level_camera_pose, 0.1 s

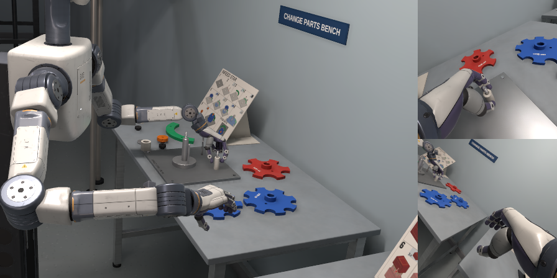R 71 674 1220, 33 86 38, 56 -50 65, 56, tips 15 11 125, 21 82 126, 4 82 125, -12 83 122, -27 85 109. L 103 833 1981, 10 93 -35, -97 2 -24, 28, tips 15 -25 124, 23 -68 125, 7 -69 125, -10 -40 66, -21 -40 59. Base. Camera 887, 3 35 94, 100 -8 0
R518668555533586538556450565056t500500500i500500500m500500500r500500500l500500500 L526708745510593465403502476028t500500500i500500500m500500500r500500500l500500500 B500500500

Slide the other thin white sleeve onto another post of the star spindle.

Rl500500499
